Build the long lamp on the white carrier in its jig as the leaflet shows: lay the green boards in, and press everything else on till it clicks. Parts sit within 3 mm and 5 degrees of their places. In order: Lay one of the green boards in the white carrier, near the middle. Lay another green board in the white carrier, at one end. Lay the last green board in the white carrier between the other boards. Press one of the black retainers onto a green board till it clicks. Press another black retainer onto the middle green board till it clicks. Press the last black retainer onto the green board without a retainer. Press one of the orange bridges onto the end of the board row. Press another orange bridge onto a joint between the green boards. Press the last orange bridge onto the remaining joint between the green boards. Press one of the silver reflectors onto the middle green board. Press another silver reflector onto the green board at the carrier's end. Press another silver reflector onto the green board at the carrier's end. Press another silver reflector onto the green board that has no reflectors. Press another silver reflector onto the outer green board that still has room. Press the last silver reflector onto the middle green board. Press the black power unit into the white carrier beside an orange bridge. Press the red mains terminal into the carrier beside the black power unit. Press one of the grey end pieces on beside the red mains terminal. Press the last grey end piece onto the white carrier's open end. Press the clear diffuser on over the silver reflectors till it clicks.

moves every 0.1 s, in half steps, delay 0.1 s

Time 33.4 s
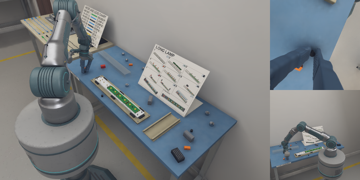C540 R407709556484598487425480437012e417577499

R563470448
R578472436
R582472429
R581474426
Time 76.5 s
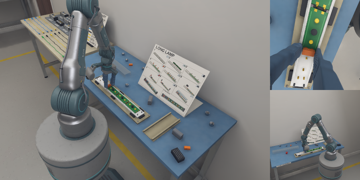C540 R457704506492599493423490437041e448559462

hold
hold
hold
R498496495
R496494494
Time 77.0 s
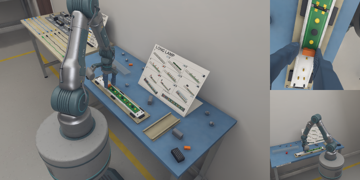C540 R457704506492599493423489437041e448559462

R496480494
R500468500500500500497
R509466522500504500500
R521474548500510500500
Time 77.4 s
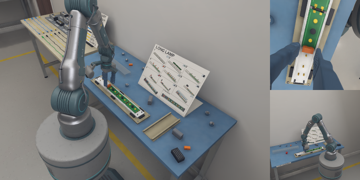C540 R457700506492599493422490438038e447557459

R535482575500516500500
R543488594500522500500
R546494602500524500500
R546498602500524500500
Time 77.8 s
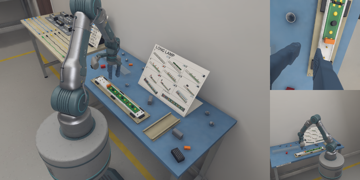C540 R464697524491599494415489449038e450561465

R544500602503524499500
R546502602503524499500
R546504602503522499500
R545506604503522499500
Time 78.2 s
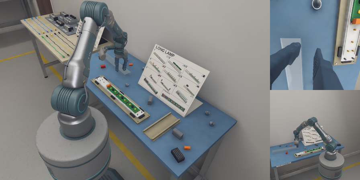C540 R475697547490599495407489465038e456573477

R545506604503524499500
R546510602501524498500
R544514597503522499500
R541518594504522497500
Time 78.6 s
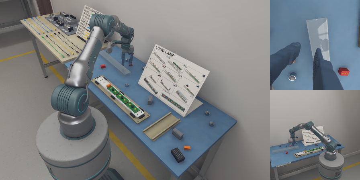C540 R485700570489599496402489482038e462592489

R533524574504518497500
R522532551503514499500
R512522526503510499500
hold
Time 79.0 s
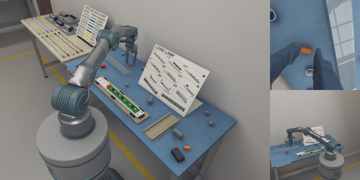C540 R491706585489599498401489495038e466615499

R498496499
R499496497
hold
hold
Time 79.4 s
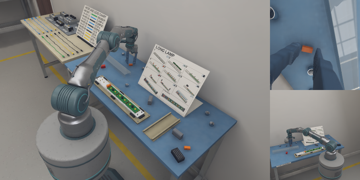C540 R491706585490599499401490496038e466618499

R499510497502498501500
R498524499502496501500
R503526499
R505514498
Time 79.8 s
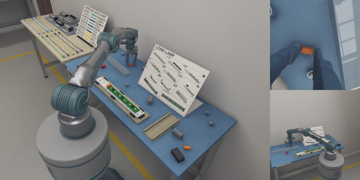C540 R491710586489599499401489494038e466620500

R504502495
hold
hold
R500496496500500500462
hold
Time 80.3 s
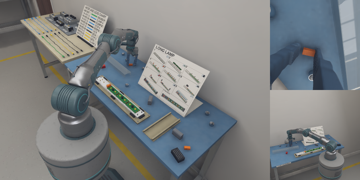C540 R492711586489599500401489494038e467622500

hold
hold
hold
hold
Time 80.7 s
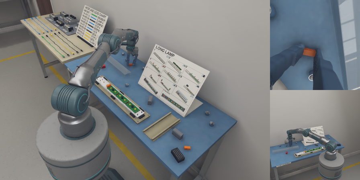C540 R492711586489599499401489494029e467622500

hold
hold
R498496495
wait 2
R498480495
R497466492
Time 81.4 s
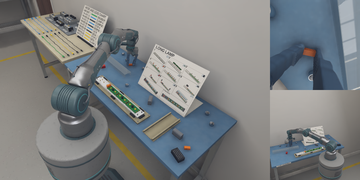C540 R492711586489599499401489494029e467622500

R495458473
R491462445500498500500
R486462415500490500500
R480462395500482500500
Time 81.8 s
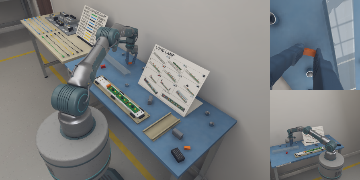C540 R491704580490599500401490493029e466608496

R478464385497476501500
R479470383497472501500
R481482384497472501500
R479488383497472501500
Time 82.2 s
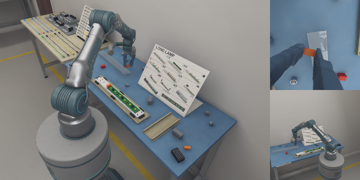C540 R487697557490599499403490476029e463582483

R477496382497472501500
R477502382497472501500
R479504383497472501500
R479502383497472501500
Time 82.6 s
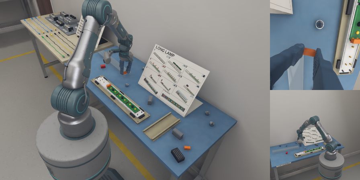C540 R482697532491600496410490457029e460568470

R477500382497474501500
R477498382498474499500
R479500383498482499500
R479504387497492501500
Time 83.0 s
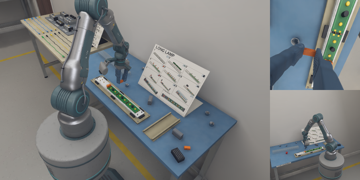C540 R477698506492600494421490439029e457558457

R484512410
R489516437
R493512468
hold
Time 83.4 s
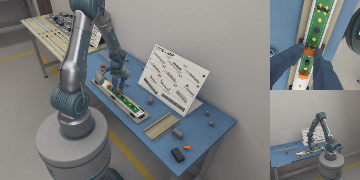C540 R473700487492599494423490437029e456554450

R499498497
hold
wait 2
R500498500
hold
